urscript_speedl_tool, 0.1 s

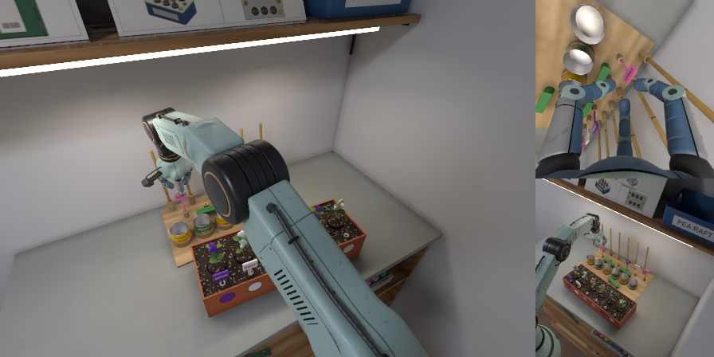R -282 537 618, -13 96 24, -44 -27 85, 30, tips 0 -23 146, 20 12 146, -20 12 147. Base. Camera 1574, 0 63 77, 100 0 0

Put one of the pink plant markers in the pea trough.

speedl(in_tool([0.002, 0.065, 0.049, 0.00, 0.00, 0.00]), a=5)
rq_move(201)
set_thumb([0.000, 0.000, 0.000])
set_index([0.000, 0.000, 0.000])
set_middle([0.000, 0.000, 0.000])
set_base([0.000, 0.000, 0.00])
